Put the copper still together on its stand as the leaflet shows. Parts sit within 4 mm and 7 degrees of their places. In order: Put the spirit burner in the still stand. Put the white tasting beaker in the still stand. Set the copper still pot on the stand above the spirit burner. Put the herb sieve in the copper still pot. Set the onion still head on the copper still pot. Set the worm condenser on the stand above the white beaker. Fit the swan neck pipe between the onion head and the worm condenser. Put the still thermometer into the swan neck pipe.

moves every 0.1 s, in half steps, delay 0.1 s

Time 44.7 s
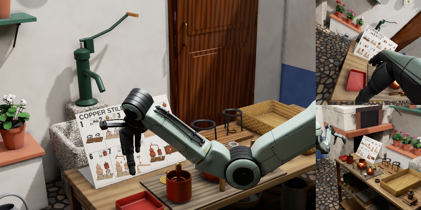C520 R473656556500600500481500598115t519487648i527625649m505626650r484626645e555645519

hold
Rm500498500
Ri497500500m500477498r500488501
Ri495500500m501448482r500451492
Ri493500499m502437455r502430465
Rm502455450r503442438
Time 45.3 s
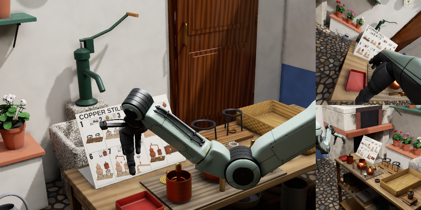C520 R473656556500600500481500598098t519487648i523624649m506583639r483590642e555645519

Rm502482466r503474446
hold
Rm500499493
Rm500499494
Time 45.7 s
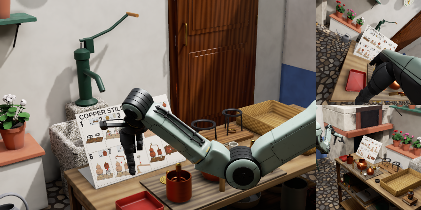C520 R473656556500600500481500598081t520487647i520621650m508553595r486548581e555645519

R500494500
R500484500
R494468503
R484452506
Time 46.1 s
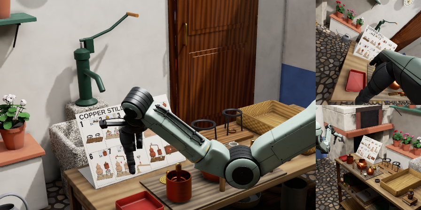C520 R473653556500600500481500598081t520487647i520621650m508552589r486548580e553643519

R473448509
R461452510
R463464510
R475478508
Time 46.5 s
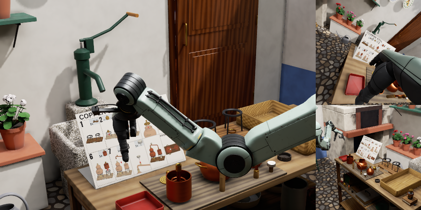C520 R466643558500600500481500598081t520487647i520621650m508552589r486548580e547632521

R488488505
hold
hold
hold
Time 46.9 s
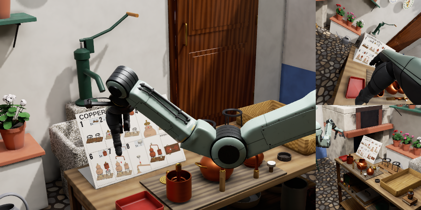C520 R464640559500600500481500598081t520487647i520621650m508552589r486548580e546630521

hold
B501500497
R500500500 B503500489
B505500478
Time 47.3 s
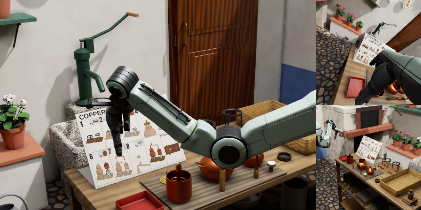C520 R464640560500600500482500598081t520487647i520621650m508552589r486548580e546630523

B507500467
R503500506 B510500458
B512499450
R502500504 B513499444
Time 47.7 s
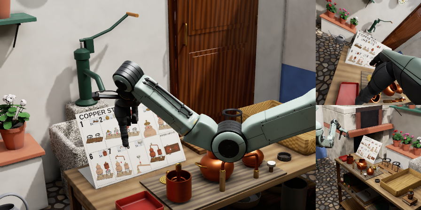C520 R472640582500600500492500600081t520487647i520621650m508552589r486548580e550630538

B514499441
B514499439
B514499438
B514499441
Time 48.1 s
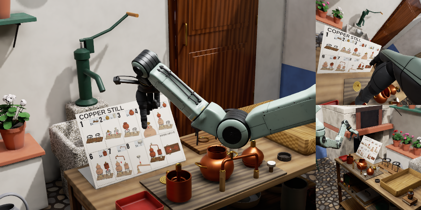C520 R491641618500600500511500599081t520487647i520621650m508552589r486548580e560630560

B513499445
B512499451
B510499458
B508500467
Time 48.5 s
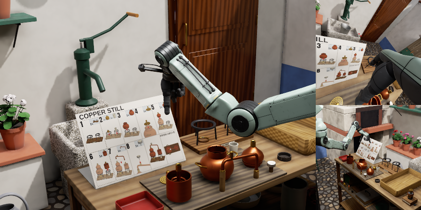C520 R514641646500600500527500596081t520487647i520621650m508552589r486548580e571630577

B505500477
R498498496 B503500488
R495500494
hold
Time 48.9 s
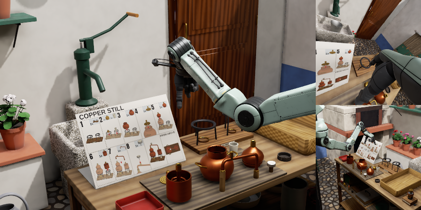C520 R522640655500600500533500595081t520487647i520621650m508552589r486548580e574630581

hold
hold
hold
R510508503500496500500t500503501i500497500
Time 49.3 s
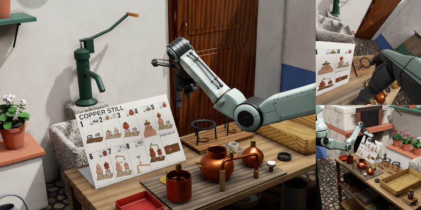C520 R522641655500600500533500595081t520487647i520621650m508552589r486548580e574630581

R518520504500490498500t500507501i500494500
R537538509500480496500t500510501i500492500
R553554513502472496500t500510500i500493499
R570572519502466496500t500510500i500493499
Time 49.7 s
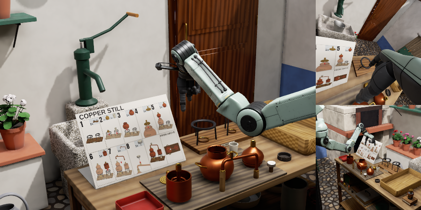C520 R528647656502600500522499598067t520496649i520612650m508552589r486548580e582640581

R578582521503460494500t500510500i500492500
R580586520503458494500t500510500i500491500
R578586521503458494500t500511500i500490500
R578588519503458494500t500511500i500489500
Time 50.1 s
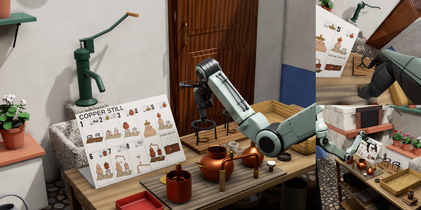C520 R545665661506600504491497600049t520509649i520601650m508552589r486548580e600659577

R576590517506458495500t500510500i500489500
R564582516506462495500t500510500i500489500
R551572513504470496500t500509500i500489500
R533552507502482498500t500510500i500495500
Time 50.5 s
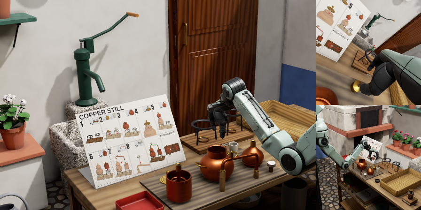C520 R560683665508599509462495592029t520522649i520587650m508552589r486548580e616670572

R516534502502492500500t500510500i500495500
R504514502t500501499i500495499r500501499
R502504500500500500500t501508498i502485497m500501498r500501497
R500500500t500501500i500498500m500501500r501500500
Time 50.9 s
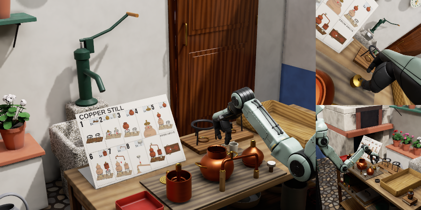C520 R563690665508599511456494590017t520530648i520579650m508552589r486548580e619672570

Rt500502501m500500501r500500501
R500502500t499500500i500501500r500500501
R500510500t499500500i500502500
R500524498t500501500
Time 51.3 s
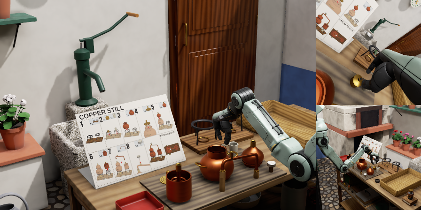C520 R563690665508599511456494590012t520533648i521576649m508552590r486549580e619672569

R500534498
R498536500i500500501
R500534500t500504500i500497500
R500528500t500504499
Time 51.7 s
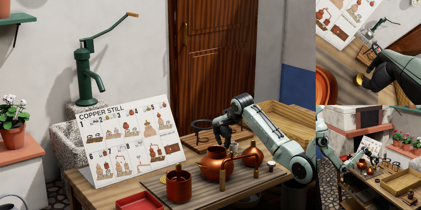C520 R563697665508599511456494590013t520534648i521578650m508552590r486549580e620673567

R502516500t500501500i500499500
hold
R500500500t500505499i500494498m500500498r500500499
Rt501509498i501490497m500500496r500500496
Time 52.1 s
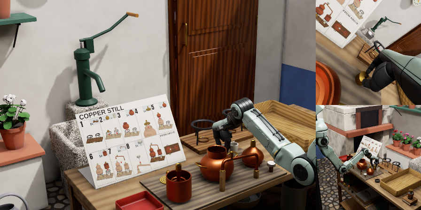C520 R563700665508599511456494590010t520536648i521576650m508552589r486549580e621673567

Rt501511497i502489497
Rt501506499i501494499m500500496r500500496
Rt501506499i501494499m500500496r500500497
Rt500507498i501492498m500500496r500500497
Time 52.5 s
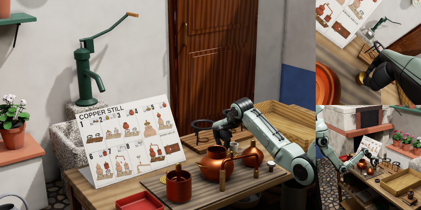C520 R563700665508599511456494590001t520541647i522571649m508552584r486549575e621673567

Rt500509498i501490497m500500496r500501497
Rt501511497i502489496m500500496r500501497
R500500500t501512497i502488496r500501497
Rt501513496i502487496m500501497r500501497
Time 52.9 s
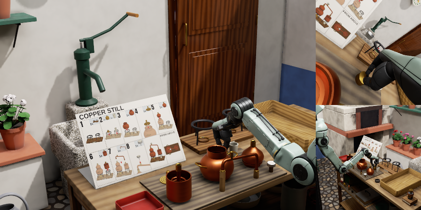C520 R563700665508599511456494590000t520542647i522570649m508552579r486550571e621673567

R500500500
R502498500
Ri502486495m500501499r500501499
R500496500t501508498i501491497m500501499
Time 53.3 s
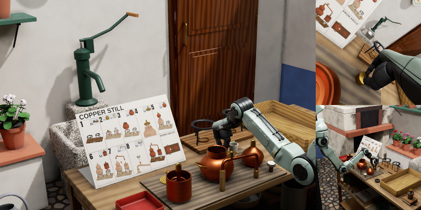C520 R563700665508599511456494590000t520542648i522570649m508554577r486551568e621673567

R500492500t501504499i501495499r500501499
R500484500
R500468500
R500456500i501494498
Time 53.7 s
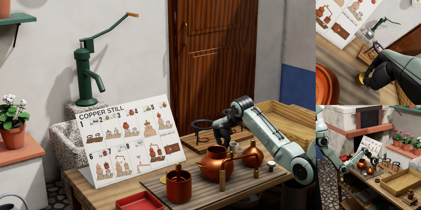C520 R563696665508599511456494590002t520542648i522570650m508554576r486552567e620673568

R500454500t501507498i501492497
R500462500t500509498i501491497
R500478500t501511497i502490497
Rt501513496i502488496
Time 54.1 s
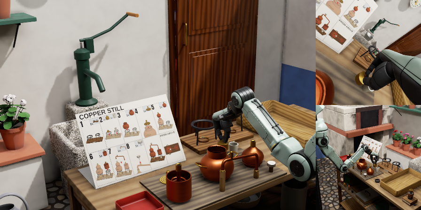C520 R563688665508599511456494590001t520542648i522570649m508554576r486552567e619671570

R500500500t501514496i502486495
hold
R500498500i502485495
R500486502t502514495
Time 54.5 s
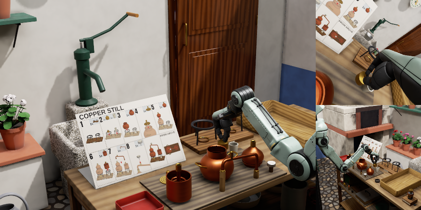C520 R563688665508599511456494590001t520542648i522570649m508554576r486552567e619671570

R497472508500498502500
R488452525500496502500
R480438548500494502500
R471434575498494502500
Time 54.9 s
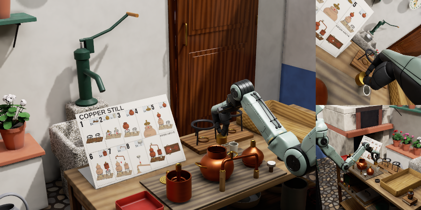C520 R561679671507599511454493588000t520542648i522570650m508554576r486552567e615666577

R463440592498494502500
R461454596500494502500
R463470592502494502500
R466486582502494502500
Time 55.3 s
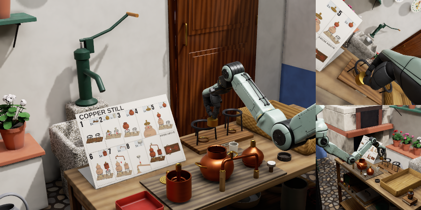C520 R552669691506599510450494586000t520542648i522570650m508554576r486552567e608649595

R471506571502496504500
R476520561502496504500
R486528538
R493526515
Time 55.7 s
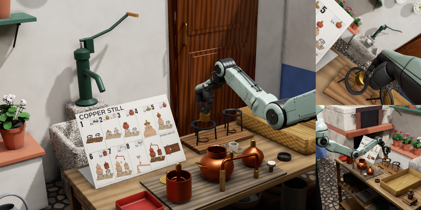C520 R547672704504599510447494585000t520542648i522570650m508554576r486552567e605637603

R498518502
hold
hold
hold
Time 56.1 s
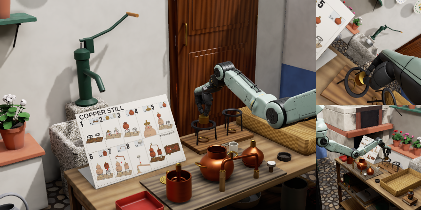C520 R547674705504599511447493585000t520542648i522570650m508554576r486552567e605638602

R498510500
R498522498502500498500
R498536496502500496500
R498546498502500496500
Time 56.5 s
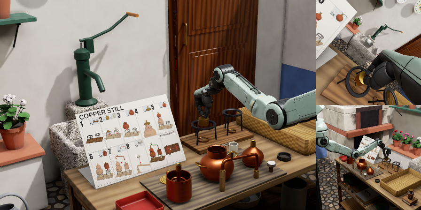C520 R546679705505599511447493585000t520542648i522570650m508554576r486552567e605639601

R498550500
R500552500
R500548500
R500542498
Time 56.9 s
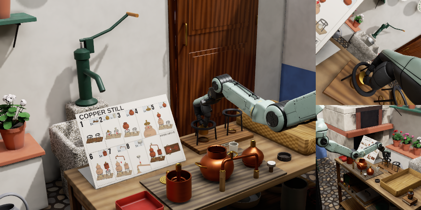C520 R546691705506599512447494585000t520542648i522570650m508554576r486552567e605640601

R500530498
R502522500
R502516500
R500512500
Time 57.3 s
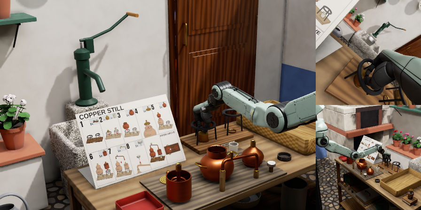C520 R546696704507599512447494585000t520542648i522570650m508554576r486552567e605641600

R500506500
hold
hold
Rt501507498i501492497
R500498500t500499500i500499500
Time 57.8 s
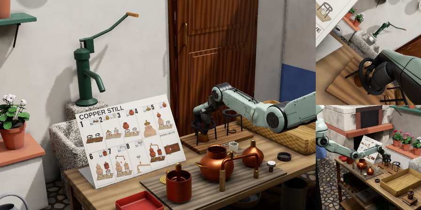C520 R546697705506599512447493585000t520543648i521570650m508554576r486552567e605641600

Ri500501500
hold
Rt500499500i500501500
R502498498t500501500i500499500
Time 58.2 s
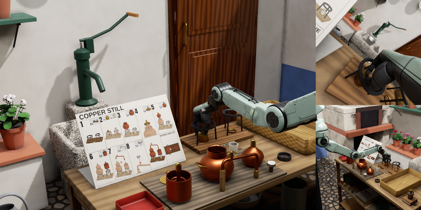C520 R546696705506599512447494585003t520541648i521572650m508554576r486552567e605641600

R502488498t500497500i499502500
R500474498t500496500
R500454500i500502499m500500501r500500501
R502444500i500502500m500501504r500498505
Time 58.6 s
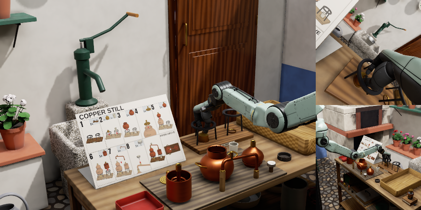C520 R546693704506599512447493585007t520539648i521574650m508554576r486552567e605641600

R506438495m500498508r500497508
R511440489498502502500t500500501i500500501m500498512r500497511
R526456473493508511500i500499500
R542474458488512519500t500504500i500495499m500500504r500500503
